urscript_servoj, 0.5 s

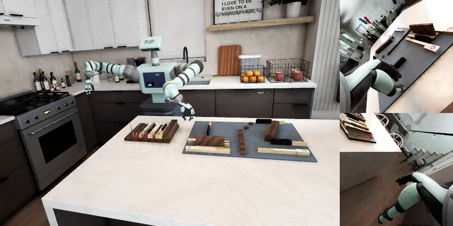R joints 135 119 -118 122 116 -70 33, 408 -392 1121, 0 0 -100, 97 25 0, 81, tips 13 -10 103, 20 89 104, 5 90 105. L joints 101 58 -105 75 115 -110 162, 583 372 997, 3 1 -100, 0 -100 -1, 17, tips 12 -25 104, 20 -54 105, 6 -55 106. Torso joints 262. Base. Camera 1743 643 1450, -90 -29 -33, -28 96 -8
servoj([2.3491, 2.0825, -2.0551, 2.1320, 2.0221, -1.2163, 0.5685]) # right
rq_move(0) # right
set_thumb([0.013, -0.010, 0.103]) # right
set_index([0.020, 0.089, 0.104]) # right
set_middle([0.005, 0.090, 0.105]) # right
servoj([1.7589, 1.0142, -1.8381, 1.3076, 2.0039, -1.9157, 2.8340]) # left
rq_move(201) # left
set_thumb([0.012, -0.025, 0.104]) # left
set_index([0.020, -0.054, 0.105]) # left
set_middle([0.006, -0.055, 0.106]) # left
set_torso([0.262])
set_base([0.000, 0.000, 0.0000])

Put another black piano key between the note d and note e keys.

servoj([2.3488, 2.0808, -2.0556, 2.1309, 2.0213, -1.2158, 0.5688]) # right
set_thumb([0.012, -0.010, 0.103]) # right
set_middle([0.006, 0.090, 0.105]) # right
servoj([1.6662, 1.2116, -1.7998, 1.2693, 1.8736, -1.7970, 2.5677]) # left
rq_move(200) # left
set_thumb([0.012, -0.024, 0.104]) # left
set_middle([0.006, -0.054, 0.105]) # left
set_base([0.000, 0.000, 0.0001])
